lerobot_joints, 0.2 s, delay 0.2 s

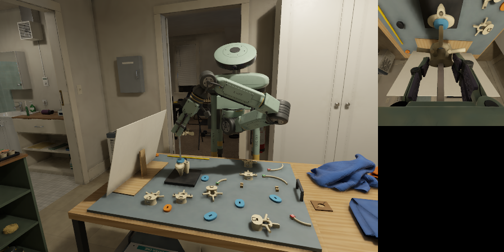R joints -46 108 60 103 52 83 -160, 635 -199 1112, 0 -53 -85, 100 1 0, 51. Torso joints 616. Base. Camera 1513 111 1355, -93 -28 -24, -28 96 -4
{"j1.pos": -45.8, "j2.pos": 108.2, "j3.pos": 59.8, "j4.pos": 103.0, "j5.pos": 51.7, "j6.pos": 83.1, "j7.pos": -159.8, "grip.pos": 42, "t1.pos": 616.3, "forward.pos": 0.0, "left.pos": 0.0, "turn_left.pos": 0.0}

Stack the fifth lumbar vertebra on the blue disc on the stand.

{"j1.pos": -48.3, "j2.pos": 102.7, "j3.pos": 66.2, "j4.pos": 111.4, "j5.pos": 57.4, "j6.pos": 76.4, "j7.pos": -159.6, "grip.pos": 36, "t1.pos": 616.5, "forward.pos": 0.0, "left.pos": 0.0, "turn_left.pos": 0.0}
